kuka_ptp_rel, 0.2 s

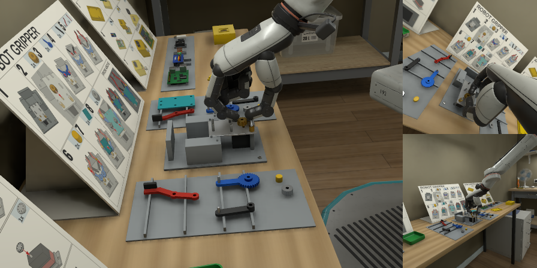R joints -10 5 125 -65 30 74, 606 30 858, 5 -3 -100, 91 -41 5, 0, tips 24 51 154, 26 81 157, 9 64 89, -14 61 80, -31 59 73. Torso joints 411. Camera 914 695 1255, -28 -82 -50, -93 36 -9

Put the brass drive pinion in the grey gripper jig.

PTP_REL {A1 -0.06, A2 -0.45, A3 -0.15, A4 0.90, A5 0.43, A6 -1.20}
GRIP(0.0)
